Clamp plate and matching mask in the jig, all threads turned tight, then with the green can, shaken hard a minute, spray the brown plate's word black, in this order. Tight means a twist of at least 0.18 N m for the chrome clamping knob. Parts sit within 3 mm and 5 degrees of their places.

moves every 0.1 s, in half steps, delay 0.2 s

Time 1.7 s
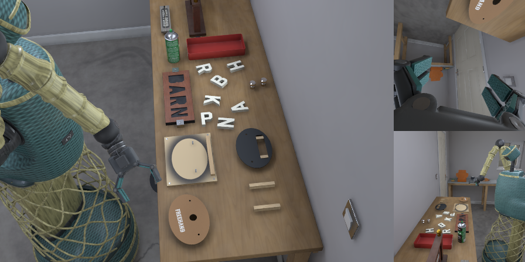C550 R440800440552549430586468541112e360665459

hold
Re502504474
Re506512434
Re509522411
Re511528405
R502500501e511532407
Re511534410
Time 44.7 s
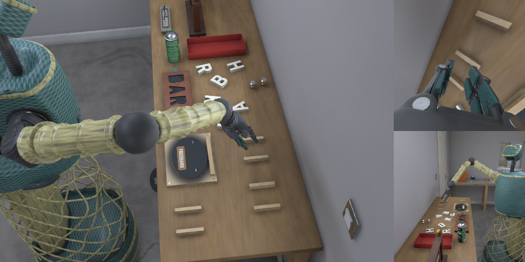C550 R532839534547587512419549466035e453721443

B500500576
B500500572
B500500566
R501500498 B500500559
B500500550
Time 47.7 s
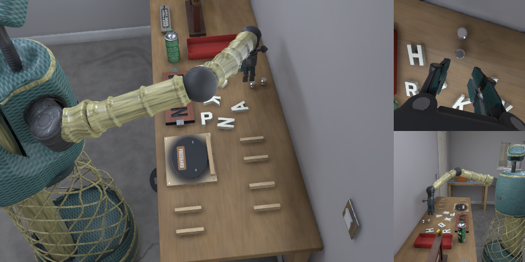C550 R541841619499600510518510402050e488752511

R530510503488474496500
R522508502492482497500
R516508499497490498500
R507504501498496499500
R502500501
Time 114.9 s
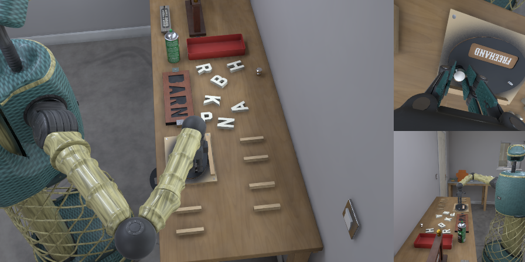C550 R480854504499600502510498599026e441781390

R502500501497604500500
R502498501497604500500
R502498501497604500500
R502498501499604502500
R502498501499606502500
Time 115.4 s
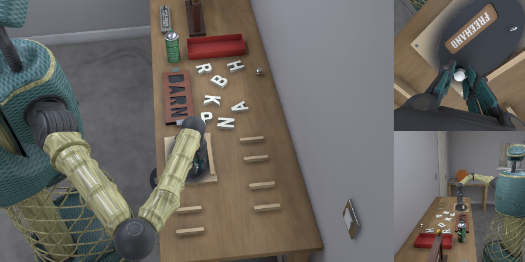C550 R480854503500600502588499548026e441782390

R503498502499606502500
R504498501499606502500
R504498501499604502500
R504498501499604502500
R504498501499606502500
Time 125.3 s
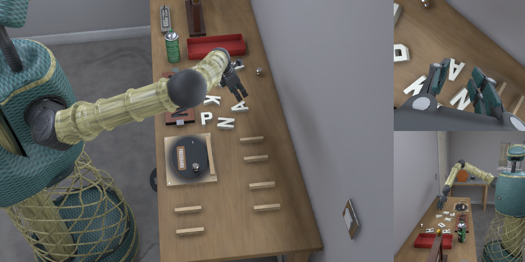C550 R529839593536593511550491414050e480729487

R537502569477452510500e514538577
R535502573479452511500e513546581
R535502575480454512500e512554585
R537504577481454515500
R540506579485454513500
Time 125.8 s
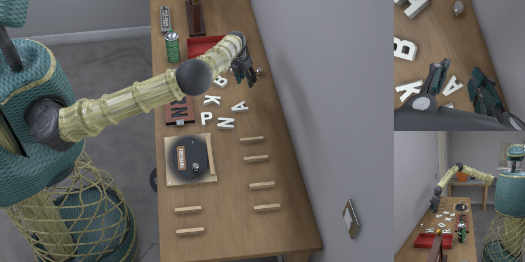C550 R539840612523597504583483447050e484740509

R540506582488456509500
R540506582495460504500
R540508579497466500500e486562590
R536510571500472497500e485560582
R530514559501478496500
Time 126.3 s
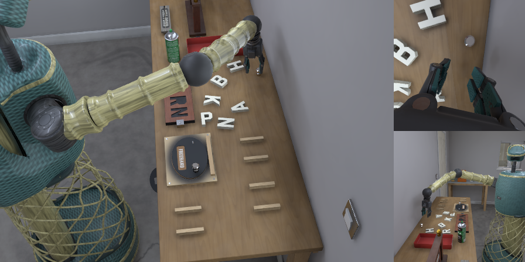C550 R550841633512599499598488486050e483757536

R522510540501484496500
R514506524
R507504511500496497500
hold
R501498498501500498500
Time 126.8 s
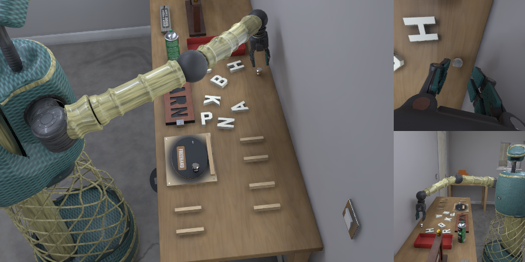C550 R556844645513599500599487501050e479766549

hold
hold
hold
hold
hold
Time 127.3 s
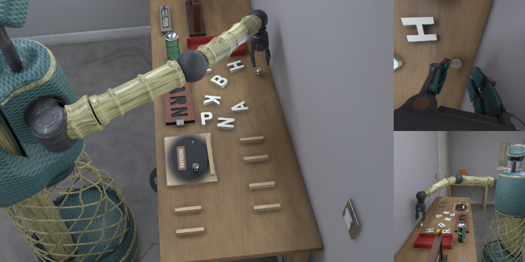C550 R556844645513599501599487502050e479766549

R500498500
R501498498
hold
R500500500
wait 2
R499510502499500504500
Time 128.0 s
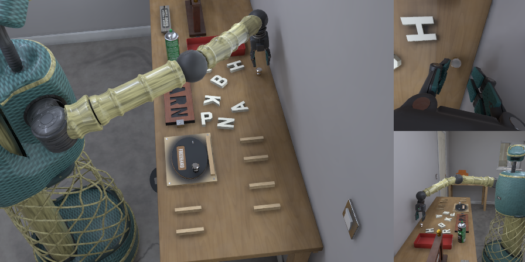C550 R556844645513599501599487502050e479766549

R498524503500500510500
R496542505498498516500
R496552505499498517500
R495552506500498513500
R499540502
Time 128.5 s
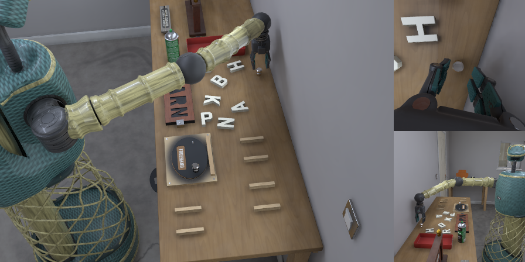C550 R556852646503600500600497503050e477776555

R499526502499500502500
R500516500
hold
hold
R498498499501500498460
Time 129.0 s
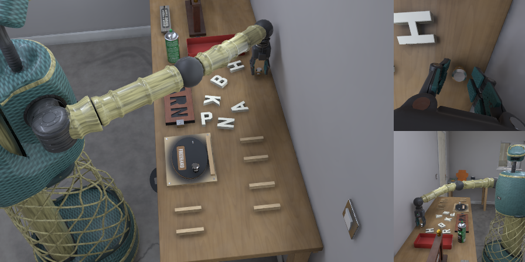C550 R556859646500600500600500503050e475782559

R498500499500500500460
R500500500500500500460
R500500503500500500468
hold
hold
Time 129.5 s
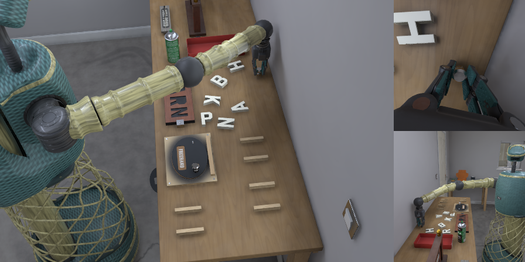C550 R556859646500600500600500503026e475782559

R498492499
R496484499
R492468497
R489456491500498500500e516466469
R485444481501494498500
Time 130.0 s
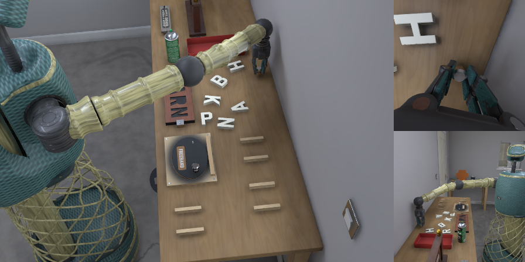C550 R555856646500600500600500503026e476779557

R476442469504490495500
R467450454507484491500
R460458444509478489500
R458468437511474483500e526428371
R456474436512470479500e519436368
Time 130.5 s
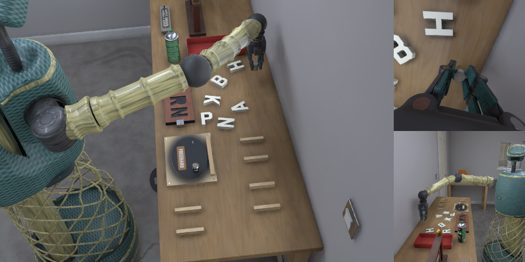C550 R548843636508600505599492515026e484759533

R453480433512466474500e511440372
R453482433510464470500e502444380
R450488434507462468500e496454388
R450490434503460470500
R451492432498458473500
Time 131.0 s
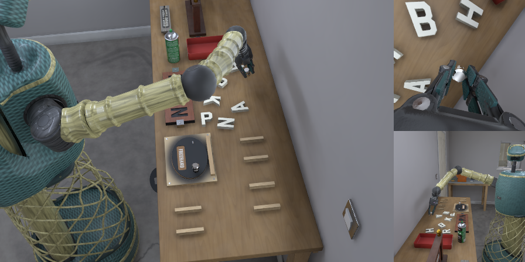C550 R535838619530593520583464542026e486743500

R450494431492456474500e487470416
R448496430487456477500e486478423
R450496431482456481500e484478432
R451498432478456483500e482478438
R451500432477456484500e482480445
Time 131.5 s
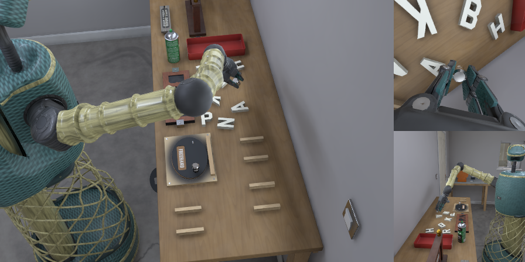C550 R521836600541587528549453573026e482735477

R453500433476458489500e480480447
R455500434475458490500e481480450
R455504434474460495500e480482454
R455504434473460499500e479480458
R453506433471460505500e481482460
